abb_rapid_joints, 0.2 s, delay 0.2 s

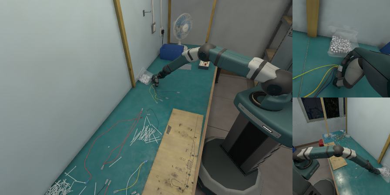R joints 67 76 58 7 24, 379 -678 -4, 26 2 -97, 8 -100 0, 17, tips 17 24 106, 17 69 108, 6 44 74. Torso joints 623. Camera 731 270 775, -20 -71 -68, -94 34 -8
MoveAbsJ [66.9,76.0,57.9,6.5,23.7], vmax, fine, tool0;
g_MoveTo 17.3;
Set_thumb [17.1,24.2,106.5];
Set_index [17.0,69.4,107.8];
Set_middle [6.3,43.6,74.2];
Set_torso [623.3];

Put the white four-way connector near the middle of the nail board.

MoveAbsJ [66.9,76.2,57.8,6.5,23.7], vmax, fine, tool0;
g_MoveTo 9.2;
Set_thumb [17.0,29.1,106.5];
Set_index [17.7,62.3,107.9];
Set_middle [6.3,43.7,74.8];
